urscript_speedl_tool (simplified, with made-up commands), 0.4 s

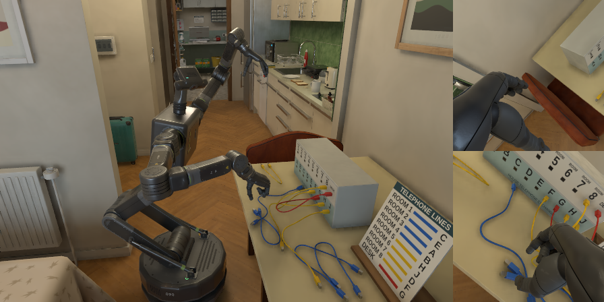R 117 682 1083, -3 100 9, 96 0 30, 25, tips 15 19 125, 15 75 125, 6 44 74, -10 41 66, -21 39 60. L 149 291 1681, 0 100 0, -99 0 15, 96, tips 15 12 123, 21 -106 124, 4 -106 125, -13 -107 122, -28 -104 102. Base. Camera 1557, -1 40 92, 100 2 0

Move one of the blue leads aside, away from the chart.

right: speedl(in_tool([-0.003, 0.001, 0.015, 0.00, 0.00, 0.00]), a=5)
right: rq_move(194)
right: set_thumb([0.000, 0.008, 0.000])
right: set_index([0.002, -0.005, 0.000])
right: set_middle([0.000, 0.000, 0.000])
right: set_ring([0.000, 0.000, 0.000])
right: set_little([0.000, 0.000, 0.000])
left: speedl(in_tool([0.000, 0.000, 0.000, 0.00, 0.00, 0.00]), a=5)
left: rq_move(0)
left: set_thumb([0.000, 0.000, 0.000])
left: set_index([0.000, 0.000, 0.000])
left: set_middle([0.000, 0.000, 0.000])
left: set_ring([0.000, 0.000, 0.000])
left: set_little([0.000, 0.000, 0.000])
set_base([0.000, 0.000, 0.000])
